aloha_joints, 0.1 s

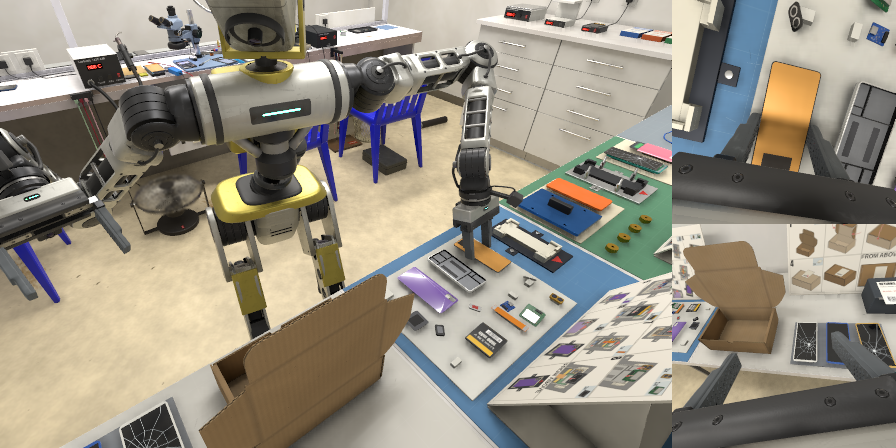R joints -30 35 74 143 -82 84 -20, 287 -357 250, 78 36 -52, 45 -89 5, 110. L joints 49 96 -82 130 -128 53 63, 314 391 21, 31 7 -95, 23 -97 0, 56. Torso joints 372. Base. Camera 766 -195 609, -71 33 -62, 42 91 0
[0.858, 1.682, -1.431, 2.276, -2.230, 0.921, 1.092, 0.51, -0.526, 0.608, 1.284, 2.497, -1.433, 1.475, -0.351, 1.00, 0.372, 0.000, 0.000, 0.000]

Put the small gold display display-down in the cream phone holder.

[0.862, 1.691, -1.423, 2.283, -2.216, 0.927, 1.083, 0.45, -0.526, 0.608, 1.285, 2.496, -1.433, 1.475, -0.351, 1.00, 0.372, 0.000, 0.000, 0.000]
